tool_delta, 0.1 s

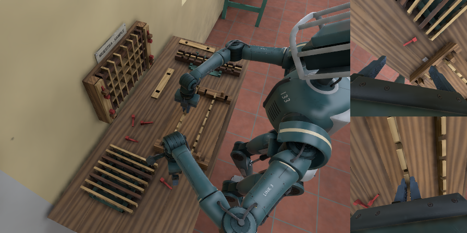R 68 941 721, 1 100 3, 92 0 -38, 9. L 5 869 374, 0 100 0, -12 0 99, 110. Base. Camera 1039, 1 81 59, 100 -1 0

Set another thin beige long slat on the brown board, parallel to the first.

R501500502500500500491 B500500500
